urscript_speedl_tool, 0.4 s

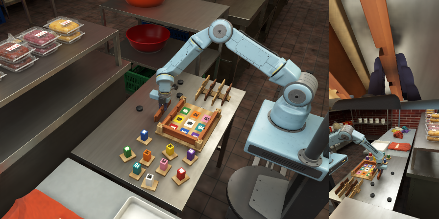R 22 908 1045, 1 100 0, -91 1 42, 17. Camera 938, 2 66 75, 100 -3 0

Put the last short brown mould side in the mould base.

speedl(in_tool([-0.003, -0.008, -0.084, 0.00, 0.00, 0.10]), a=5)
rq_move(226)
